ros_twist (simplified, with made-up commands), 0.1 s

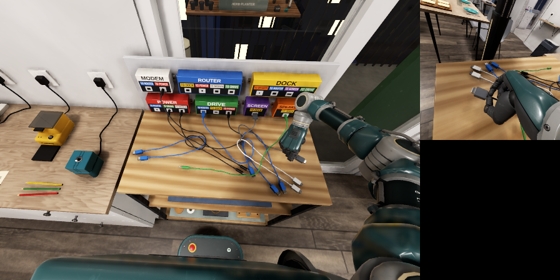R 458 -325 33, -21 -25 -95, -75 66 0, 0, tips 18 37 106, 19 52 108, 7 45 62, -10 43 56, -22 42 50. Base. Head 3 57. Camera 124 -1 665, 54 3 -84, 5 -100 0

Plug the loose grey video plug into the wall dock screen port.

twist: {linear: {x: 0.001, y: 0.003, z: 0.040}, angular: {x: 0.01, y: 0.01, z: -0.73}}
gripper: {position: 0.000}
thumb: {thumb_x: 0.000, thumb_y: 0.000, thumb_z: 0.000}
index: {index_x: 0.000, index_y: 0.000, index_z: 0.000}
middle: {middle_x: 0.000, middle_y: 0.000, middle_z: 0.000}
ring: {ring_x: 0.000, ring_y: 0.000, ring_z: 0.000}
little: {little_x: 0.000, little_y: 0.000, little_z: 0.000}
cmd_vel: {linear: {x: 0.000, y: 0.000}, angular: {z: 0.00}}
head: {pan: 0.00, tilt: 0.00}
